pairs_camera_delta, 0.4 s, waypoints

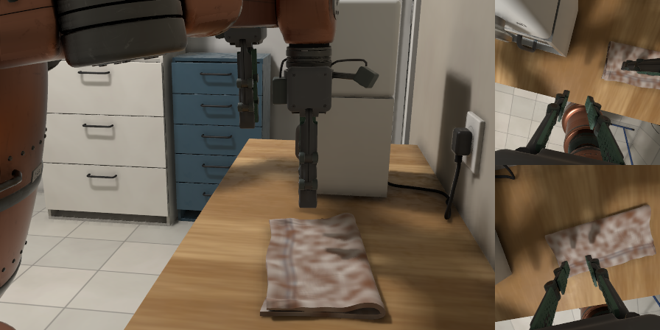R 90 34 806, 2 96 27, -9 27 -96, 40. L 3 -91 937, 3 96 27, -14 27 -95, 40. Camera 1064, 0 -96 -28

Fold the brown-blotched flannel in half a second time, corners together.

R: position x=+16 y=+18 z=+63 rotation rx=+0.5 ry=-0.8 rz=+0.9 | L: position x=-16 y=-55 z=+48 rotation rx=+0.5 ry=-0.1 rz=+2.1
